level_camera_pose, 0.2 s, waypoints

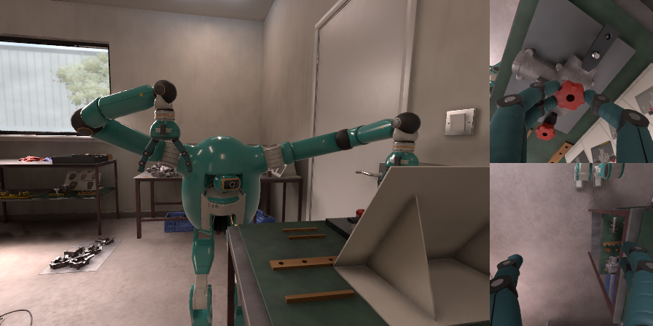R -250 94 725, 0 100 0, 99 0 15, 126, tips 0 -75 146, 12 74 147, -12 74 147. L 496 178 724, -3 100 -1, 60 1 -80, 31, tips 0 24 145, 12 -23 147, -12 -24 146. Base. Camera 1178, 0 10 99, 100 -2 0
R438524431500600500599500515126t500500500i500500500m500500500 L624544431497600499560501420031t500500500i500500500m500500500 B500500500

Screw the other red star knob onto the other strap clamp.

L635546429499600498576500435016t500487496i500510497m500509498
